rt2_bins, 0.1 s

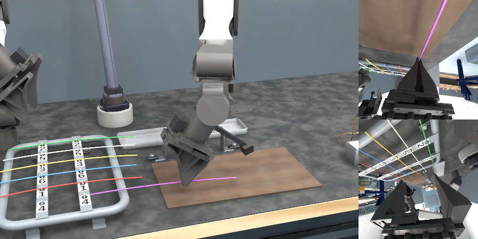R 198 -241 993, 16 61 -77, -94 34 7, 75. L 454 32 891, -9 -53 -84, 99 -15 -1, 2. Camera 1214 -282 1377, -86 34 -39, 37 93 -2

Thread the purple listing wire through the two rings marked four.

0 128 128 128 128 128 128 0 128 128 128 128 128 128 253
